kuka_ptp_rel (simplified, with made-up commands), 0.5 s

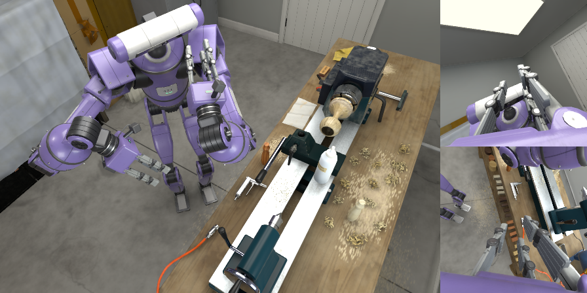R joints 80 63 -12 113 -78 98 -40, 530 -100 295, 10 54 -83, 95 19 25, 30. L joints 89 22 -6 92 8 95 -33, 381 102 572, -91 9 41, 1 98 -19, 31. Torso joints 423. Camera 1079 -7 1050, -60 13 -79, 28 96 -6

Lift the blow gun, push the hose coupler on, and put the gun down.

R: PTP_REL {A1 5.43, A2 -4.83, A3 -12.53, A4 -4.54, A5 -9.84, A6 1.42, A7 -5.34}
L: PTP_REL {A1 2.06, A2 14.36, A3 -8.48, A4 -4.01, A5 -11.48, A6 4.06, A7 8.94}
SET_torso({t1 -1.0})
